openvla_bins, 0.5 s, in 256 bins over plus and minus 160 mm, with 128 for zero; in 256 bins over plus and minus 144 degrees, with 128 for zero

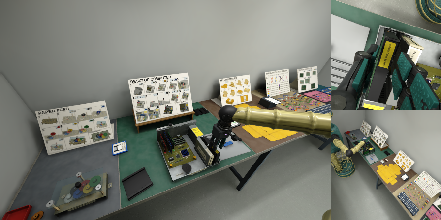R 298 206 717, -1 82 58, -94 19 -29, 33. Base. Head -10 35. Camera 728, 0 -82 -57

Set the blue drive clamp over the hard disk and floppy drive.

131 120 124 128 128 128 75 128 128 128 128 128
